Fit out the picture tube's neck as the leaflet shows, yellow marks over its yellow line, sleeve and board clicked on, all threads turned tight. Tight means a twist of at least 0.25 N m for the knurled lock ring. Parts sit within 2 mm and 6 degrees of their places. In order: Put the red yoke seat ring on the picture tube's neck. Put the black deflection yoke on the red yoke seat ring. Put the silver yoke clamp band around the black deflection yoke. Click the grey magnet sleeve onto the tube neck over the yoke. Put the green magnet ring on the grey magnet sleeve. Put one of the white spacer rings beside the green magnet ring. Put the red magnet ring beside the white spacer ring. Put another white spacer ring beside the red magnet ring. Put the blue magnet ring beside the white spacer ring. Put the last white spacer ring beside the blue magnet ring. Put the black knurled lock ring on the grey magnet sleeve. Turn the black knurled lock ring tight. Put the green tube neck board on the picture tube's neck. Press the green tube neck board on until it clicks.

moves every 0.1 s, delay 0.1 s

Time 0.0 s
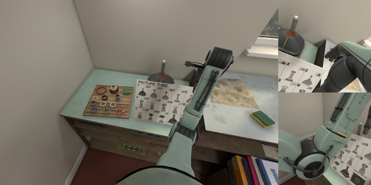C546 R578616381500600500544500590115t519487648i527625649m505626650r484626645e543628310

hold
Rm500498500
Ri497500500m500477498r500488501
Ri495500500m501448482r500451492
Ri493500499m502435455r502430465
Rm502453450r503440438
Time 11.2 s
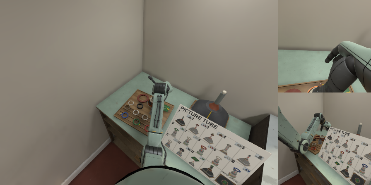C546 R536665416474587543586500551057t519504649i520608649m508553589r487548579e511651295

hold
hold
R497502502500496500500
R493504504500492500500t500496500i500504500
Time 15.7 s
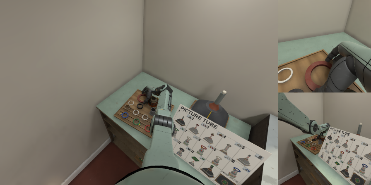C546 R508697427450587495489500599066t521497648i520612649m508553589r487548579e522627321

Rt498508502i500487501m500500496r500500496
Rt498509502i500489501m500500496
Rt498510501i500489501m500500496r500500497
Rm500500496r500500497
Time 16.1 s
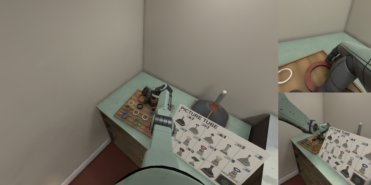C546 R508697428450587495489500599065t521497650i520610650m508553585r487548576e522627321

hold
Rm500500496r500501497
hold
R498499498m500500496r500501497
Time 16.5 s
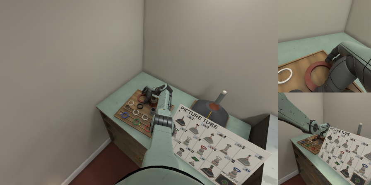C546 R508697428450587495489500599065t521497649i520610650m508553580r487549572e522627321

R498488498
R499471499t500510501m500501497r500501497
R500456499
R502449499
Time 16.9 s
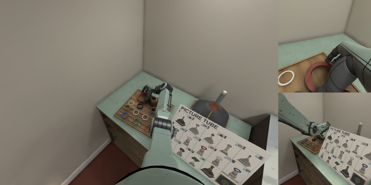C546 R507688426451587495489500599065t520497649i519609650m508553577r487550569e521631317

R504447499500500501500r500501499
R511449496500501501500
R520452492499502501500
R530457488499502501500
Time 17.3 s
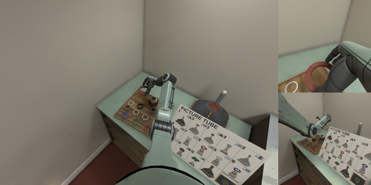C546 R511666425450587496491499600065t520497649i519609650m508554576r487551568e523632316

R537463486500503500500
R542470484499504500500
R545475483499504501500
R547477483499504501500
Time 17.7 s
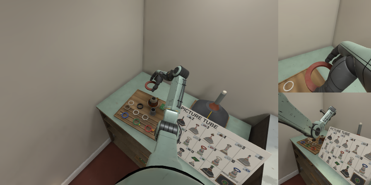C546 R527651419450587499497499600065t520497649i519609650m508554576r487551567e531631314

R547477482500504500500t502510502
R547477482500504500500
R547478483499505500500
R547478483499505500500
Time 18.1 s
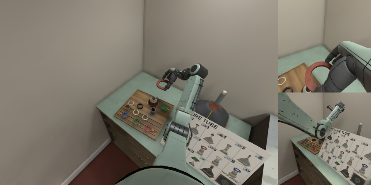C546 R547641411450586503504499600065t521497650i519609650m508554576r487551567e542628311

R546478482500504500500
R546478482500504500500
R546478482499505500500
R546478483499505500500
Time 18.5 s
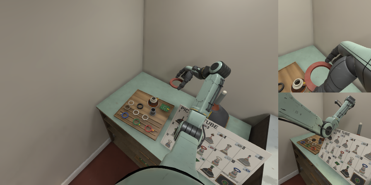C546 R568631403450586506511500599065t522497650i519609650m508554576r487551567e553623308

R546479483500505500500
R546480482500504500500t499510501
R547481482500504499500
R548484482500505499500
